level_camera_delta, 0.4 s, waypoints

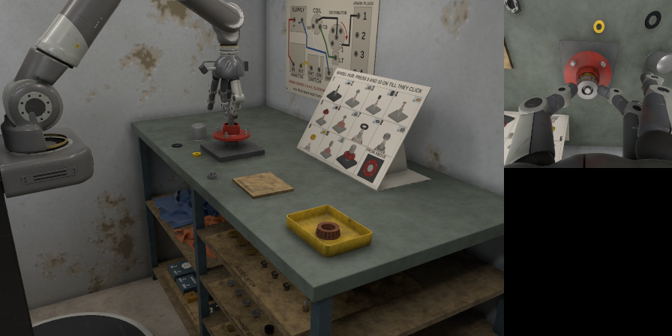R -75 336 1470, 0 100 0, -46 0 89, 34, tips 0 -31 175, 30 99 175, 0 27 178, -30 99 175. Base. Camera 484, 0 35 94, 100 1 0

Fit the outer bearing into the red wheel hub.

R499521500500500500485t500516495i500500500m500476491r500500500
